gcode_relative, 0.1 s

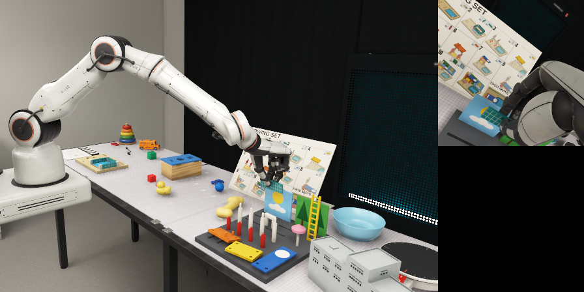R 644 -495 177, 29 0 -96, 96 -4 29, 1, tips 22 55 176, 34 77 178, 9 78 177, -14 61 79, -31 59 72. Base. Camera -280 -1204 587, 67 70 -25, 73 -68 3

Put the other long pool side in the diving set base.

G91 G1 X-4.3 Y23.0 Z5.5 A0.4 B2.0 C0.1 S0.0
